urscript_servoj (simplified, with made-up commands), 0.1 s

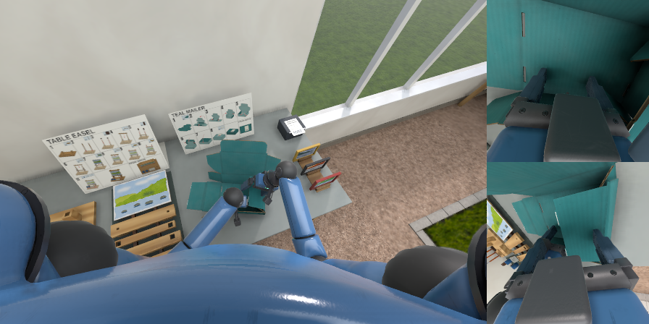R joints -16 -3 105 27 -94 19, 403 -19 116, 0 48 -88, 1 -88 -48, 94. L joints -33 -10 99 -7 -79 35, 369 56 17, 22 0 -98, 1 -100 0, 79. Torso joints 778. Base. Camera 92 4 888, 51 3 -86, 7 -100 0
right: servoj([-0.2717, -0.0483, 1.8398, 0.4791, -1.6360, 0.3357])
right: rq_move(0)
left: servoj([-0.5781, -0.1711, 1.7207, -0.1179, -1.3704, 0.6022])
left: rq_move(40)
set_torso([0.778])
set_base([0.000, 0.000, 0.0000])

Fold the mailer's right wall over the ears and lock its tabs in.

right: servoj([-0.2425, -0.0509, 1.8186, 0.5300, -1.6204, 0.2995])
left: servoj([-0.5811, -0.1657, 1.6988, -0.1187, -1.3584, 0.6056])
left: rq_move(38)
set_torso([0.776])
